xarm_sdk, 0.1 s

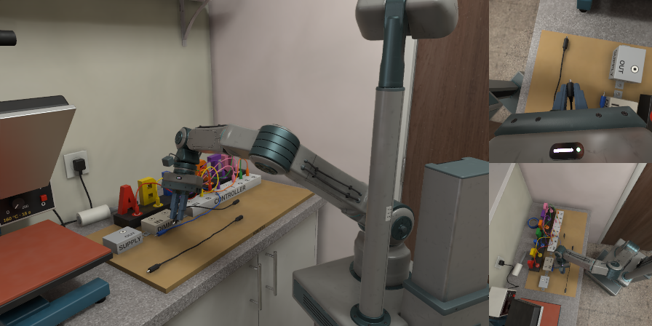R 358 495 113, -32 31 -89, 69 72 1, 13. Base. Camera -652 690 568, 89 -36 -29, -38 -92 -2
arm.set_servo_cartesian([357.6, 494.5, 113.2, 179.6, -26.6, 136.3])
arm.set_gripper_position(99)
base.move(0.0, 0.0, 0.0)

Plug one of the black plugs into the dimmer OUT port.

arm.set_servo_cartesian([349.6, 487.3, 128.0, 180.0, -16.0, 144.6])
arm.set_gripper_position(0)
